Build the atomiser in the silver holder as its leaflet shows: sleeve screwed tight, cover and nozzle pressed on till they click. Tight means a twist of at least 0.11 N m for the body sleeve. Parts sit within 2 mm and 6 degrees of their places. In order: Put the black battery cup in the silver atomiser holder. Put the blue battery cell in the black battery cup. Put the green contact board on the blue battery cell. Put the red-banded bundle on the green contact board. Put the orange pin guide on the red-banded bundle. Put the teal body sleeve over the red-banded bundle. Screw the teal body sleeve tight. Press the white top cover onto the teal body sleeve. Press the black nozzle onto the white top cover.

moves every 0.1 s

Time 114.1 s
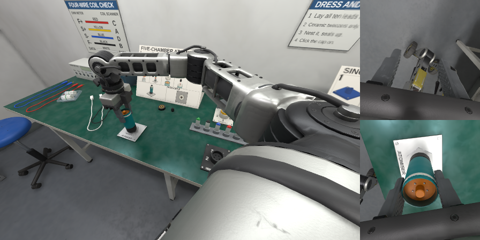C545 R441587343500600500526500597044e513533340 L387560223500600500535500594057e393523153 E456544

R500500500500543500500e499498500
R500500500500552500500
R500500500500553500500
R500500499500554500500
R500500499500554500500
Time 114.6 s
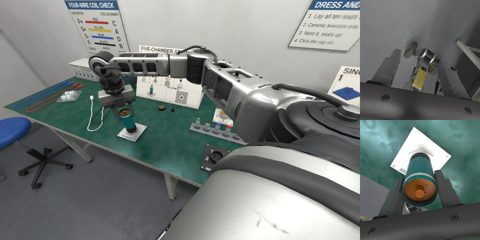C545 R441587343500600500593500537044e513533340 L387560223500600500535500594057e393523153 E456544

R500500499500553500500
R500500500500553500500
R500500500500554500500
R500500500500554501500
R500500499500554501500e502497501
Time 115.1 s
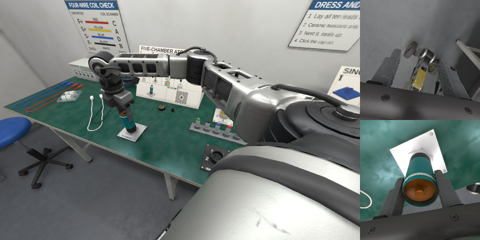C545 R441587343500600500580500440044e513534340 L387560223500600500535500594057e393523153 E456544

R500500500500554500500
R500500500500553500500
R500500500500553500500
R500500500500554501500
R500500500500554500500
